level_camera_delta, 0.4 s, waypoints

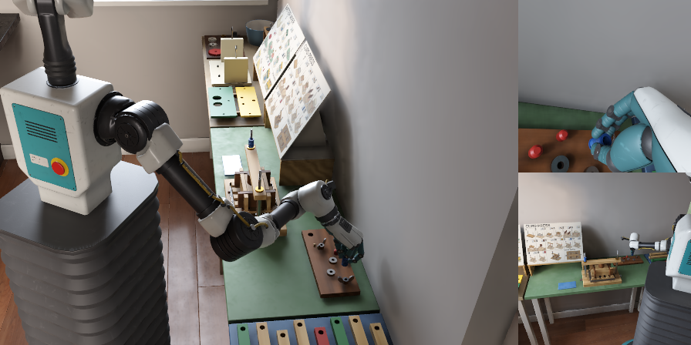R 285 1120 1206, 0 100 0, 93 0 -36, 7, tips 15 34 125, 23 52 125, 6 61 126, -10 41 59, -21 40 53. Base. Camera 1195, 2 57 82, 100 -3 0

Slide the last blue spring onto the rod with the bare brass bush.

R475424553500472500493t500506498i500499500m500494498r499501499l501500500 B500500500
